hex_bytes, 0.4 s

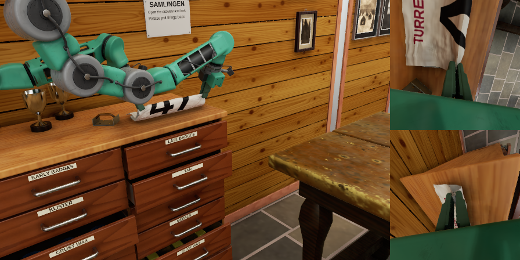R 14 315 1251, -30 88 37, 49 47 -74, 7. L -204 316 1090, 33 94 11, 50 -7 -86, 3. Base. Camera 1309, -2 34 94, 100 5 0

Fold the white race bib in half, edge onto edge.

811A4F843853803802BF97AD9C49767EA8067F6BF8800800800
